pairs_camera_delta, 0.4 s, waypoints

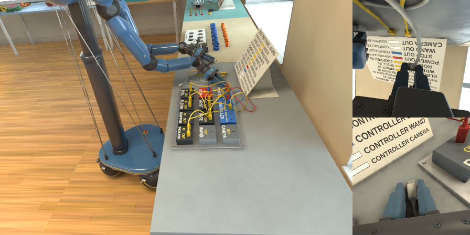R 293 -215 1558, 75 65 -13, -57 53 -62, 25. L 243 -388 1676, 89 42 -15, 41 -65 64, 15. Base. Camera 807, -9 -80 -60

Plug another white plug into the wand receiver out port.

R: position x=+0 y=+1 z=+0 rotation rx=-0.3 ry=-0.4 rz=-0.6 grip=-24 | L: position x=+0 y=+0 z=+0 grip=-15 | base forward=+0 left=+1 turn_left=+0.0
